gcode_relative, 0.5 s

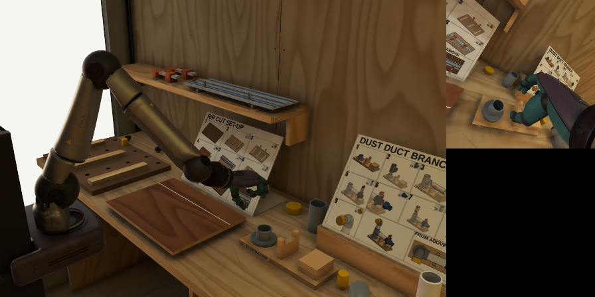R 515 -298 182, 37 -8 -93, 91 -20 38, 51, tips 15 14 124, 24 80 125, 7 80 125, -10 40 66, -21 39 60. Base. Camera -321 -1115 811, 61 70 -37, 75 -66 -1

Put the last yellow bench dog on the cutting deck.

G91 G1 X-0.8 Y-118.6 Z-12.6 A-0.1 B-0.8 C-4.9 S51.6
